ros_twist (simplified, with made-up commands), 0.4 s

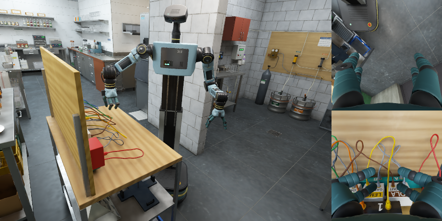R 447 -363 1099, 1 -1 -100, 76 64 0, 39, tips 19 -28 112, 19 28 112, -19 28 112, -19 -28 112. L 271 339 952, 0 0 -100, 0 100 0, 112, tips 19 66 131, 19 -66 131, -19 -66 131, -19 66 131. Base. Camera 1453 27 1540, -92 -5 -39, -7 100 5

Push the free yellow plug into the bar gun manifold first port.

right_twist: {linear: {x: -0.101, y: 0.108, z: 0.022}, angular: {x: 0.00, y: 0.00, z: 0.00}}
right_gripper: {position: 0.040}
right_thumb: {thumb_x: 0.000, thumb_y: 0.000, thumb_z: 0.000}
right_index: {index_x: 0.000, index_y: 0.000, index_z: 0.000}
right_middle: {middle_x: 0.000, middle_y: 0.000, middle_z: 0.000}
right_ring: {ring_x: 0.000, ring_y: 0.000, ring_z: 0.000}
left_twist: {linear: {x: 0.001, y: 0.000, z: 0.000}, angular: {x: 0.00, y: 0.00, z: 0.00}}
left_gripper: {position: 0.112}
left_thumb: {thumb_x: 0.000, thumb_y: 0.000, thumb_z: 0.000}
left_index: {index_x: 0.000, index_y: 0.000, index_z: 0.000}
left_middle: {middle_x: 0.000, middle_y: 0.000, middle_z: 0.000}
left_ring: {ring_x: 0.000, ring_y: 0.000, ring_z: 0.000}
cmd_vel: {linear: {x: 0.000, y: 0.000}, angular: {z: 0.000}}
